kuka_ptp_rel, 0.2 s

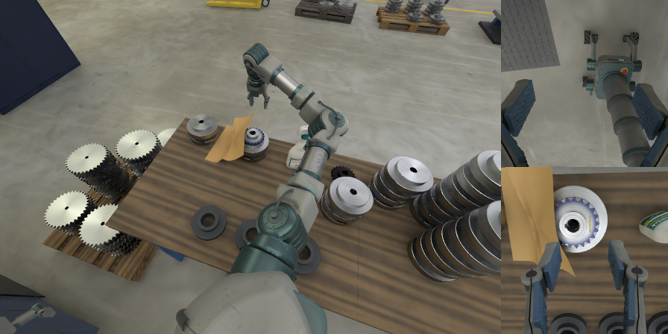R joints 65 96 -46 85 -102 105 -114, 314 -712 316, 3 -22 -97, -98 -17 1, 50. L joints 127 42 -131 106 112 -70 50, 466 229 227, 0 0 -100, 0 -100 0, 96. Torso joints 473. Base. Head -63 55. Camera 21 -68 865, 26 -51 -82, -89 -46 0

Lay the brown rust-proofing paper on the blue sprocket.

R: PTP_REL {A1 -1.22, A2 -5.38, A3 0.46, A4 -0.23, A5 -3.57, A6 -0.55, A7 1.53}
R: GRIP(49.6)
